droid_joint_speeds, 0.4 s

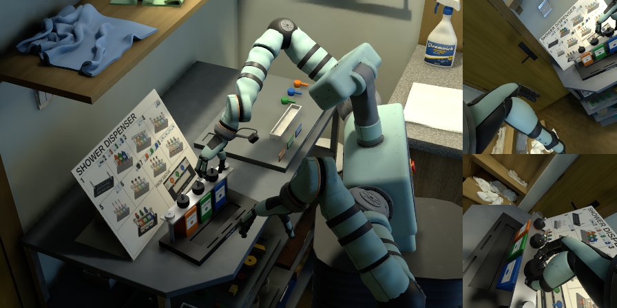R joints 133 56 -106 116 97 -48 67, 497 -18 131, 0 -2 -100, 77 64 -2, 32, tips 13 17 104, 20 62 105, 5 62 105. L joints 130 132 -62 128 156 -120 72, 301 384 315, 0 0 -100, -100 0 0, 81, tips 13 10 103, 18 -89 104, 3 -90 105. Torso joints 159. Base. Camera 204 1410 1329, 13 -78 -61, -99 -15 -2

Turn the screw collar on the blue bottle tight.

[-0.06, 0.03, 0.04, -0.05, 0.16, 0.09, -0.43, 0.85, 0.002, 0.045, -0.011, -0.003, -0.024, -0.005, 0.000, -0.023, -0.006, 0.00, 0.01, 0.00, 0.00, 0.00, 0.00, -0.01, 0.00, 0.000, 0.000, 0.000, 0.000, 0.000, 0.000, 0.000, 0.000, 0.000, 0.000, 0.000, 0.000, 0.000]
